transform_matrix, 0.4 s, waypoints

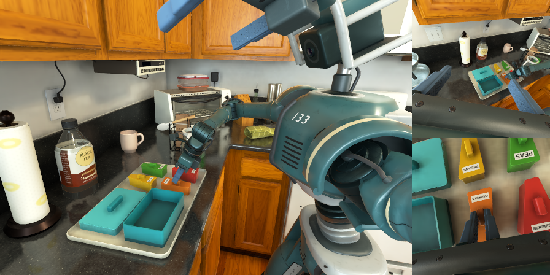R 463 -153 973, 45 -3 -89, -7 -100 0, 13. L 302 277 1428, 75 -52 -41, -61 -79 -11, 110. Base. Camera 265 574 1398, 12 -94 -33, -99 -13 2
right matrix: 0.888 -0.068 0.455 0.463 -0.060 -0.998 -0.031 -0.153 0.456 0.000 -0.890 0.973; gripper: 0.013
left matrix: 0.269 -0.607 0.748 0.302 -0.335 -0.787 -0.518 0.277 0.903 -0.112 -0.415 1.428; gripper: 0.110
base: 0.000 0.000 0.000

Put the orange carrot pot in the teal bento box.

right matrix: 0.888 -0.067 0.455 0.462 -0.060 -0.998 -0.029 -0.154 0.456 -0.001 -0.890 0.984; gripper: 0.009
